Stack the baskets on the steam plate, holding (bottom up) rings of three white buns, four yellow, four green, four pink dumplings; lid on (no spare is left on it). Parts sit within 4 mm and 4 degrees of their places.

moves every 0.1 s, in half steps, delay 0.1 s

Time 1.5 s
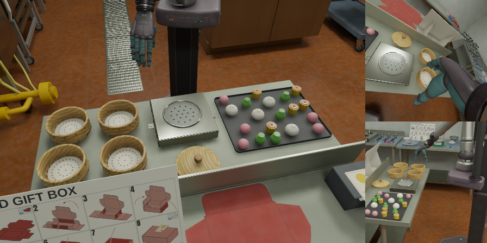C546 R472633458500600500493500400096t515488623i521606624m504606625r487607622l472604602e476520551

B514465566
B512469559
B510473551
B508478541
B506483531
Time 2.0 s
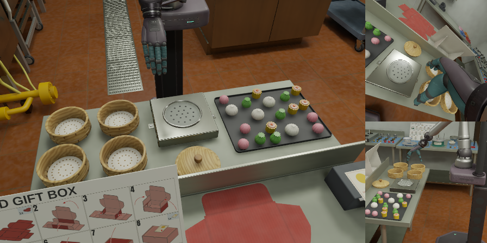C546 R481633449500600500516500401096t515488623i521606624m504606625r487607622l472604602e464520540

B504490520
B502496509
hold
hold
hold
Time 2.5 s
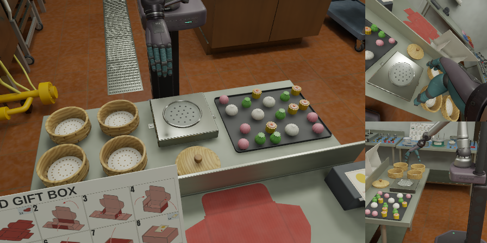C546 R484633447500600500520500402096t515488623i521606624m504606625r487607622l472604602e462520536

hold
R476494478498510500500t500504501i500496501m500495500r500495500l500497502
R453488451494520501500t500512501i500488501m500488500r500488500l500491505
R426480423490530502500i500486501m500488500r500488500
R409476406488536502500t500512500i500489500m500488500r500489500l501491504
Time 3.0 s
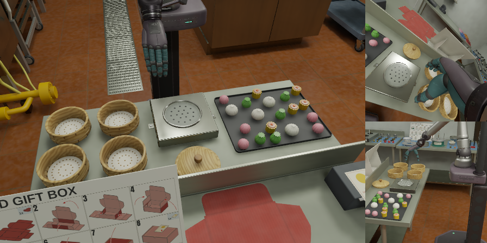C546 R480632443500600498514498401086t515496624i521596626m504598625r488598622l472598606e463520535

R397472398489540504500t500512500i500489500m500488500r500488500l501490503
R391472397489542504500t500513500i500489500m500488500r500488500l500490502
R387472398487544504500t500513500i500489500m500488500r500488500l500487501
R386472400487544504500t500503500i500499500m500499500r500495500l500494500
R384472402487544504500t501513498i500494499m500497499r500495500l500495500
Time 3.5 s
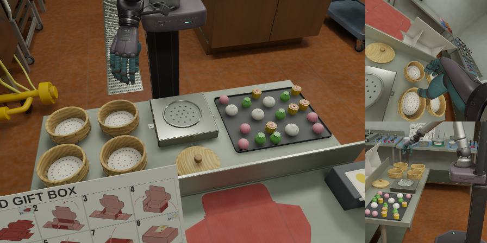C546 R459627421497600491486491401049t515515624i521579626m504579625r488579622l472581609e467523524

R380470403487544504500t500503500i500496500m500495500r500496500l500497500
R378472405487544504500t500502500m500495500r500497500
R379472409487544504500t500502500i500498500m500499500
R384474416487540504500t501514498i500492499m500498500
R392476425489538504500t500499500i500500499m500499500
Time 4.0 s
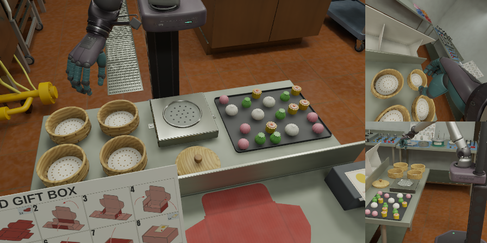C546 R434622401491598485457482412039t515521624i521574625m504576625r488576622l472577609e472529508

R406480437489532504500i500502500
R424484448490526504500t499492501
R452490468494518503500
R475494484
hold
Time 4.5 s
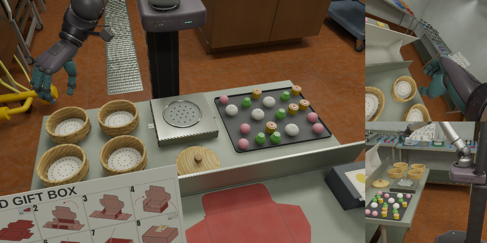C546 R418618389486597481441476423040t515519624i521574625m504575625r488576622l472577609e473538496

hold
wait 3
R501498504
R499496506
hold
hold
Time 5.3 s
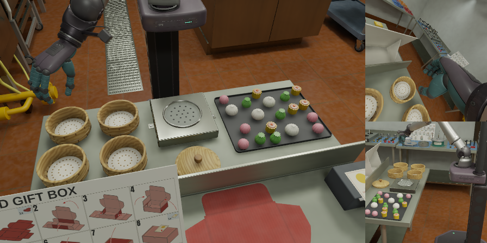C546 R417618389485597481440476424041t515519624i521574625m504575625r488576622l472577609e473539495

hold
hold
R500502502e492502501
R500508502e492510501
R500520502e494522501
R502534502e500536500
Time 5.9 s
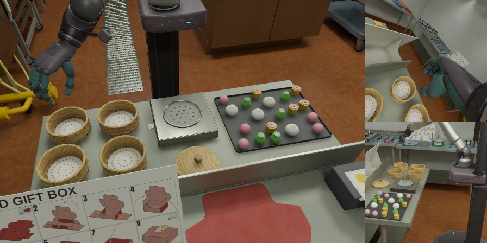C546 R417619389485597481440476424041t515519624i521574625m504575625r488576622l472577609e472539495

R500548502e500548498
R500560502e501556496
R500564502e501560494
R500562502e503560495
R500558502e502558498
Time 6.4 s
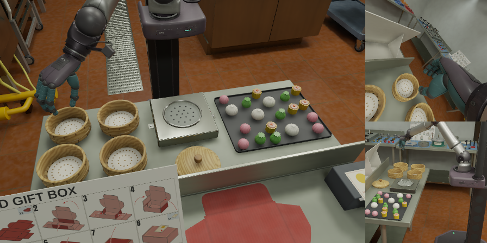C546 R417630389485597481440476424041t515519624i521574625m504575625r488576622l472577609e472548495

R500554502e502556498
R500552502e500554500
R500552502e500554500
R500550502e500554500
R500552502e500554500
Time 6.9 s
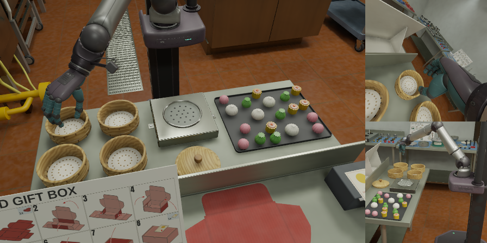C546 R417642389485597481440476424041t515519624i521574625m504575625r488576622l472577609e472560495

R500550502e500554500
R500550502e500554500
R501550504e500554500
R500550502e500554500
R500554502e500554500
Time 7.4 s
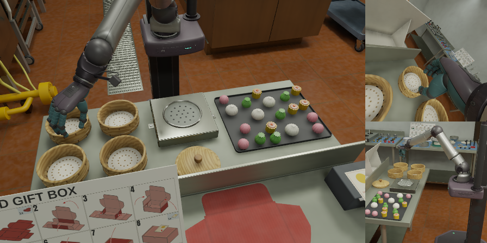C546 R417653389485597481440476424041t515519624i521574625m504575625r488576622l472577609e472571495

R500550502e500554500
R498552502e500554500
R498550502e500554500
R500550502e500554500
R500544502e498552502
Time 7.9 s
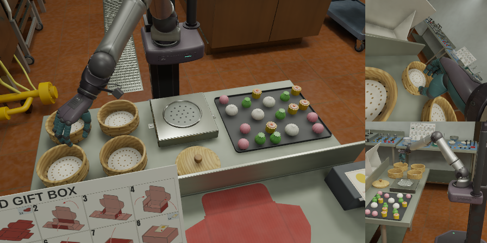C546 R417664389485597481440476424041t515519624i521574625m504575625r488576622l472577609e472582495

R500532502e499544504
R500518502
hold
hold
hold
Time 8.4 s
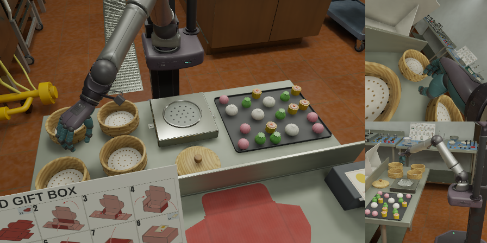C546 R417669389485597481440476424041t515519624i521574625m504575625r488576622l472577609e472589496

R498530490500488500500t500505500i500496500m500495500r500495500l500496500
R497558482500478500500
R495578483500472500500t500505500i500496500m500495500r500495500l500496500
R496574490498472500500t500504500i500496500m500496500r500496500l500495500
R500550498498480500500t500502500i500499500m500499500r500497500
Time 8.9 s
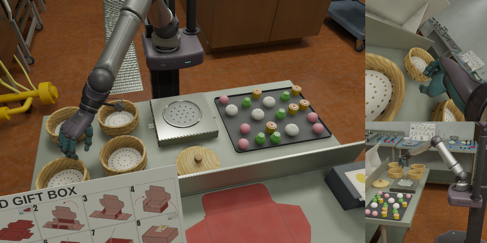C546 R417677386487597479449475417029t515524624i521570625m504567623r488570622l472573609e467592493

Rt500508498i500496499m500502502r500495500l500495500
Rt500508498i500496499m500506504r500500501l500499500
R504534499t501508498i500496499m500506504r500502501
Rt500501500i500498500m500503502r500501500l500500499
Rt500501500i500499500m500500501r500501500l500501500
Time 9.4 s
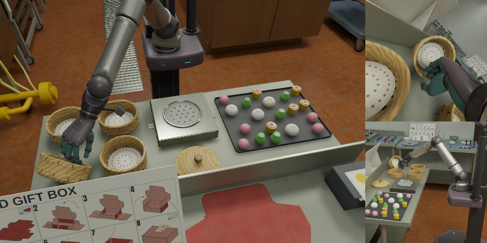C546 R417683386488597478455475414016t516534622i521565624m504566624r488567622l472569609e462594492

Rt500502500i500498500m500499501
Rt499494502i500502501m500501501
R501498504
hold
hold
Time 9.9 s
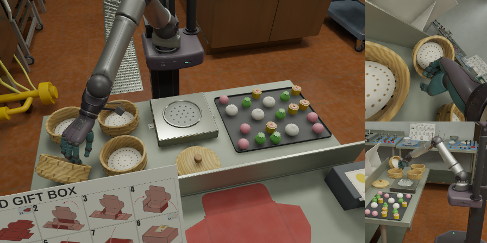C546 R417683386488597478455475414023t515529624i521566625m504567625r488567622l472570609e462594493

hold
Rt500505500i500495500m500495500r500495500l500495500
hold
Rt500505500i500497500m500495500r500494500l500494500
Rt500505500i500502500m500495500r500495500l501494500
Rt500504500i500502500m500495500r500495500l501494500
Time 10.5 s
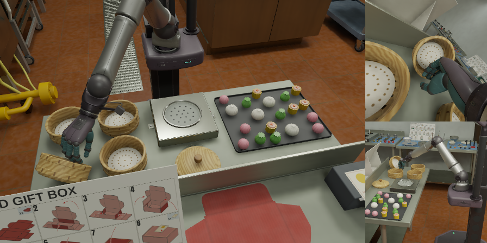C546 R417683386488597478455475414015t515532624i521563626m504562625r488562622l472564610e462594493

Rt500505500m500495500r500494500l500494500
Rt500505500m500495500r500494500l500494500
Rt500505500m500495500r500494500l500494500
Rt500505500m500495500
Rt500502499i500497499m500500499r500501500l500502500
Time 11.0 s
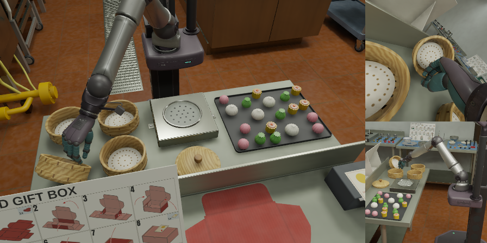C546 R417683386488597478455475414005t515540625i521565626m504554626r487553622l472555610e462594493

R500496502t501505498i500495499m500500499
R503474504t501504498
R509446507t501504498i500496499m500498499r500499500l500499500
R525416518500504500500t500503499m500498500
R547404528500506500500t500504499i500498500
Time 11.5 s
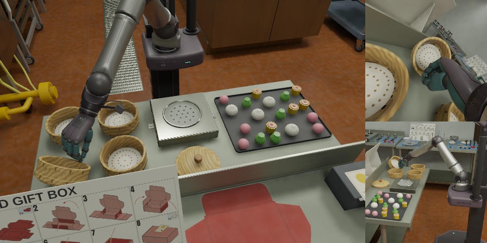C546 R417680386488597479455476414000t516545623i521560625m504553625r487554622l472556610e462592494

R574412542500510500500t499497502i500499501m500498501r500498500l500498500
R595430555500512500500t499497502i500498501
R608456563500512500500i500497501
R615474568500512500500i500496500
R617490569500512500500i500494500e603474559
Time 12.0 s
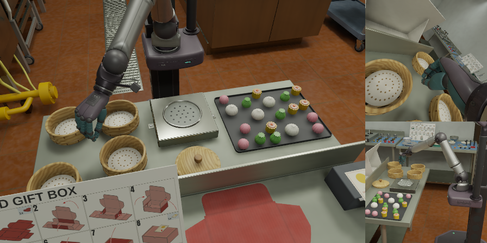C546 R432664395487597479449475417000t515543624i521558626m504551626r487551622l472553610e477582505

R620496571500512500500
R620500571500512500500t501509497i500495498m500497498
R619502569500512500500t500505498i500498498m500498499
R619504569502512500500
R619502569502512500500
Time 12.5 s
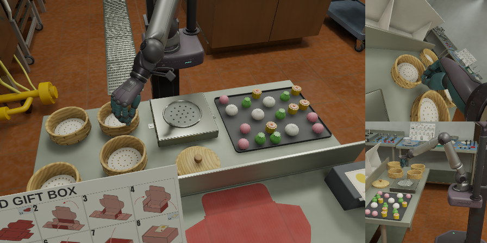C546 R457663409485597480443475422000t515544624i521554625m504550625r487551622l472553610e498577518

R619502569502512500500
R620502571500512500500
R620504571500512500500
R619504569500512500500
R619504569500512500500
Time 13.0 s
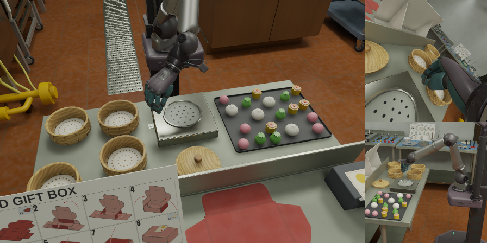C546 R481663423484597481436475427000t515544624i521555625m504550625r487551622l472553610e508576532

R617504569500512500500
R613508568502512500500
R606510563502510500500
R590516554502508500500
R570518543500506500500
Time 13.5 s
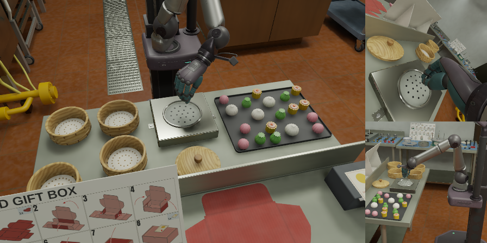C546 R505665437482597483430475433000t515544624i521555625m504550625r487551622l472553610e514576540

R543516527500504498500
hold
hold
hold
hold
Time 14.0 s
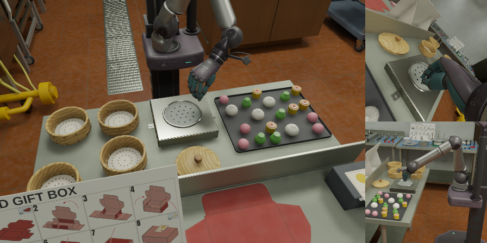C546 R515668443482597483428476435000t515544624i521555625m504550625r487551622l472553610e517578542

hold
hold
R496498499
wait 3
R498500500
hold
hold
R467486499t500501500i499500500m500501500r500502500l500502500
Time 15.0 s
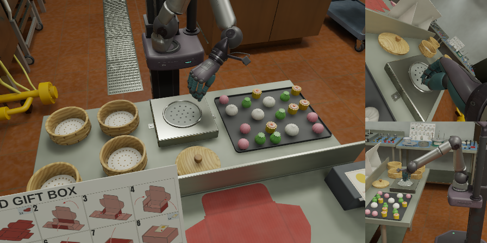C546 R515668442482597484428476435000t515544624i521555625m504550625r487551622l472553610e517578542

R435476499t500491501i500508501m500511501r499511501l500508500
R394474498t500481501i500517501m500523503r500516500l499518500
R370480498t500476500i500515500m500516500r500518499l500517500
R354488499i500512499m500513498r501511499
R346492500m500506498r500509500l501508499
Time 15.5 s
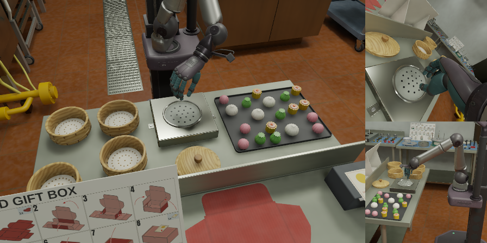C546 R498664441482597484428476435031t515524625i521570626m504569626r487569622l472571610e510574543

R344498500t500497500
R345502498r500503500
R356508498
R370514500
R397526501
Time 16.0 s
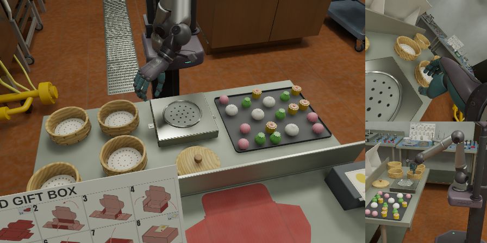C546 R467664440482597484428476435041t515518625i521575625m504575625r488575622l472577609e499571542

R425534501
R456528501
R478516502500500500500
R492504501
hold
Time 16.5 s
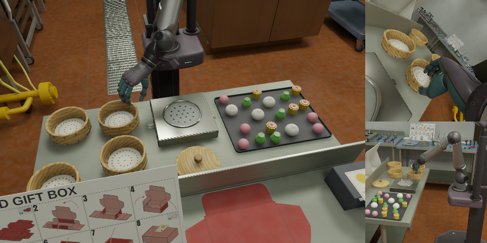C546 R455670440482597484428476435041t515518625i521575625m504575625r488575622l472577609e502573537

hold
R498528500t500506500i500496500m500495500r500495500l500494500
R498556500
R498574500t500506500i500496500m500495500r500495500l500494500
R498570502t500504500i500496500m500496500r500496500
R498546502i500496500
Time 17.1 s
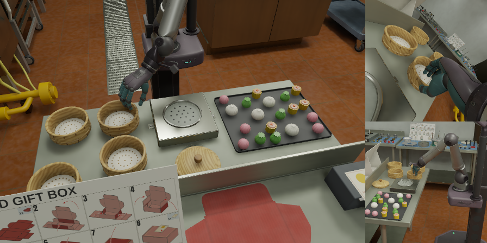C546 R455677440482597484428476435031t515524625i521571625m504570625r488570622l472571609e509576531

Rt500503499i500499500m500499500
Rt500508498i500497499m500498499
Rt499500500i500499500m500499500
R498500502t500498501
hold
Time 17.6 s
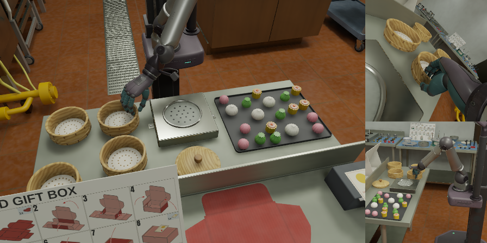C546 R455682440482597484428476435022t515529624i521566625m504566625r488568622l472570609e516581526

hold
Rt500505500i500496500m500495500r500495500l500495500
hold
Rt500505500i500496500m500495500r500495500l500495500
Rt500505500i500496500m500495500r500495500l500495500
Rt500505500i500496500m500495500r500495500l500495500
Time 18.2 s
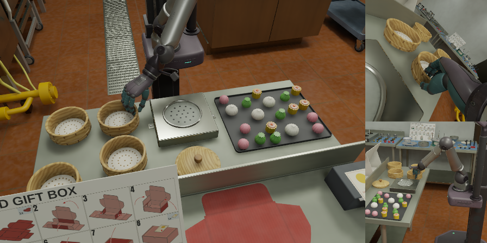C546 R455683440482597484428476435014t515533625i521562625m504561625r488562622l472564609e516581526

Rt500505500i500496500m500495500r500495500l500495500
Rt500501500i500496500m500495500r500495500l501500500
Ri500501500m500495500r500495500
Rt500504499i500499500m500500499r500495500l501500500
Rt500512496i499495498m500499498
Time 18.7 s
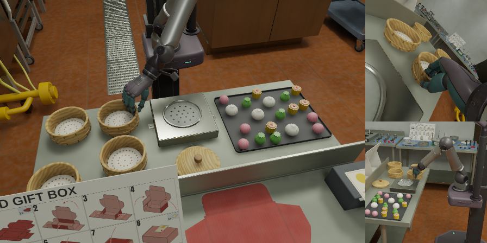C546 R455682440482597484428476435007t515535625i521560626m504554626r488554622l473561609e516581526

Rt501519493i499490497m500497498r500497499
Rt501516494i499491497r501496498
R498494500
R498470500e461474523
R504444501t500514495r500497499e431456548
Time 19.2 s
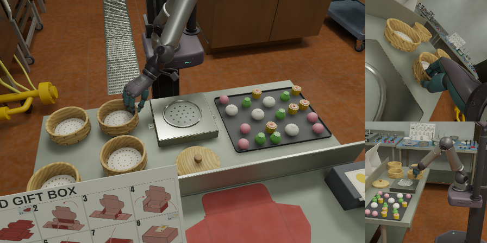C546 R455682440482597484428476435003t516538624i520559625m504554625r488553622l473560609e516581526

R533428503
R568428505t499515495i500490497
R604446505t500517494i500489496m501496498r501496498
R627464505t500519493i500488496
R637478505t500520492i500488495m501495498
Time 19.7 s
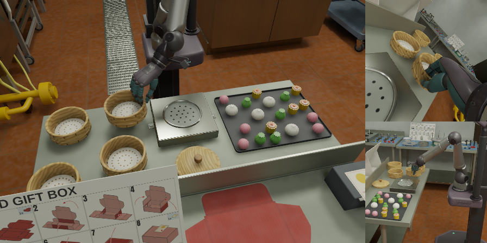C546 R466670441482597484428476435003t516538624i520559626m504554625r488553622l473560609e504573538

R641482506
R643484506
R641484506
R639486507
R629488506
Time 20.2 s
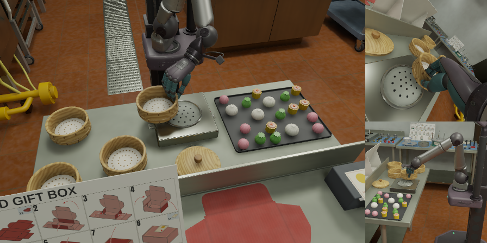C546 R496666442482597484428476435003t516539624i520559625m505554625r488553622l473560609e508573543

R605500507
R576512503
R543514503t499519493
hold
hold
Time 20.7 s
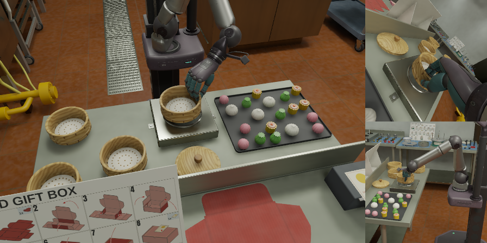C546 R514667442482597484428476435003t516538624i520559625m505554625r488553622l473560609e516577542

hold
hold
R500510500
R500520500
R500528500
R500528500
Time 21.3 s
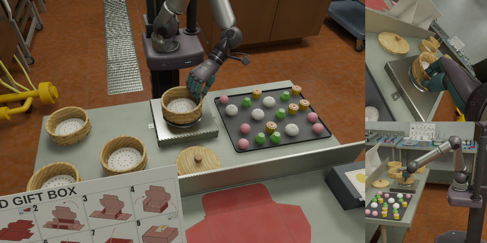C546 R515669442482597484428476435003t516538624i520559625m505554625r488553622l473560609e518578542

Rt498519492r500495498
R498510502
hold
hold
hold
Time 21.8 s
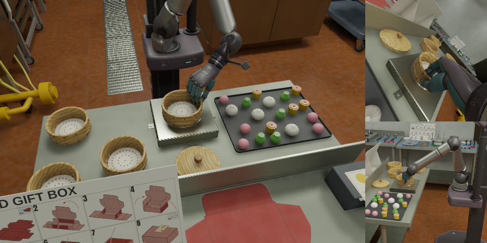C546 R515673442482597484428476435003t516538624i520559625m505554625r487553622l473560609e520579541

Rt499510497i500494498m500498499r501497499
R498502500t500499500i500499500m500499500r501500500
Rt500498500i500502500m500502500r500502500l500502500
R498500500t500496500i500504500m500504500r500504500l500505500
R498498500t499490500i500511500m500512500r499513501l500511500
R496490501t499488500i500512500m500513500r500515500l500508500
R496468503t499492500i500505500r500511499l500505500
R498442502i500499500r500504499
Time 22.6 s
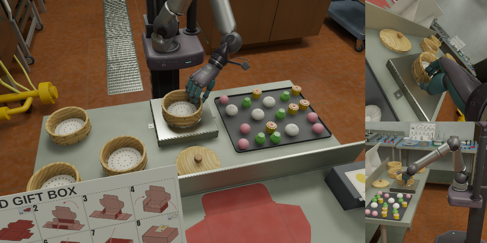C546 R515673442482597484428476435024t516528625i520570625m505565625r487565623l473569609e520579541

R498424502
R498424500
R498444500
Rm499500500
hold
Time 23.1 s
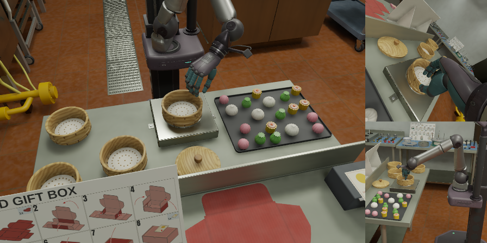C546 R515660442483597484428476435029t515525625i520569625m505569625r487569622l473571609e513575544

hold
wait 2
Rt500497500i500505501m500496498r500499500
Rt500485502i499517502m501484486r501488493l501495499
Rt500473501i497527501m502478470r502474476l505477488
Rt500472499i495527498m502482460r503473455l507468469
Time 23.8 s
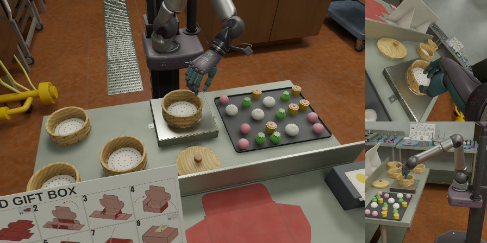C546 R515659442482597484428476435034t515520625i520576627m504562620r487565620l473569609e512575544

Rt500478497i496519496m502492467r502485459l504478459
Rt500488497m501497485r500498473l501493467
Rm500499494r500501491l500500485
Rm500500496r500500498
R500498502500498500500t500509501i500495501r500501497l500500496
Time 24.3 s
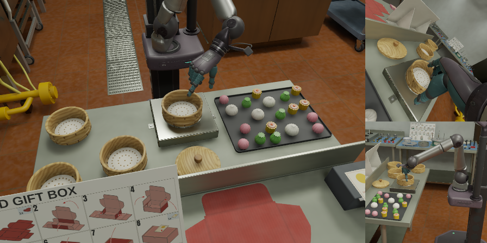C546 R515659442482597484428476435070t515489623i515605624m506543578r490539569l479539563e512575544

R525498504504490501500t500516501i500489501
R552500507511480504500t500514501i500486501r500501498
R577510509517466505500t500511500i500487500
R587524512523456506500t500503500i500496500
R589536511528448507500t500511500i500490501m500500498r500500499l501501499
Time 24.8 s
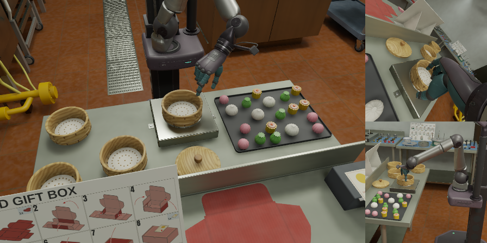C546 R522659443482597487435478427047t515505625i515590625m506543574r490540566l478539560e513575544

R589542509528444509500t500503500i500496500m499500500r500500501l501500500
R587548510530442509500t500510500i500489500m500500499r500500498l500500499
R583554510528444507500t500502500i500498500m500500501r500500501l500500501
R568558509525450506500t500498500i500502500
R550558506519462503500r500500501
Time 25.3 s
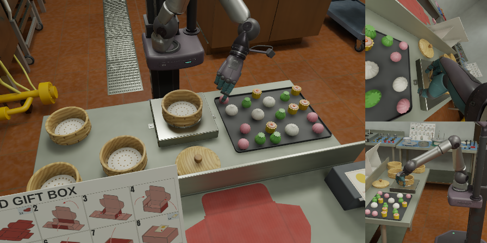C546 R540668445478598499469492405031t515515625i515579626m506544573r490540565l479539559e516577540

R527542504513476502500
hold
hold
hold
hold
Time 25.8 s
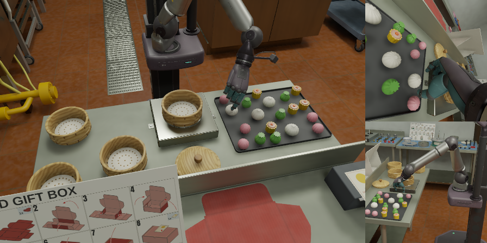C546 R547676446476597504486501401038t515510625i515583626m506543574r490540566l479539560e519579536

R500522502
R500544502
R500558502
R498554500
R496538501
hold
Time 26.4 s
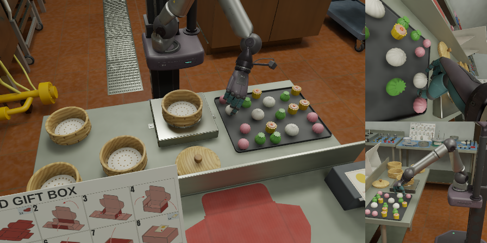C546 R547684446476597504486501401038t515510625i515583626m506543574r490540566l479539560e523582534

hold
hold
hold
Rt500512500i500489500
Ri500488500
Rt500502500i500496500
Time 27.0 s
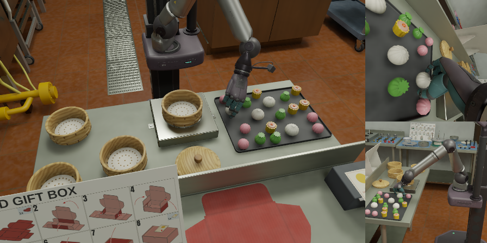C546 R547687446476597504486501401034t515513625i515581626m506543574r490540566l479539560e524583534

Rt500504499i500497499m500500499r500500498l500500498
R498480500m500500497r500500497
R494450501t500507499i500495499r500500497l501500497
R483416497500488498500t500505499m500500497r500500497
R466390494500470500500m500500497r500500497l501500498
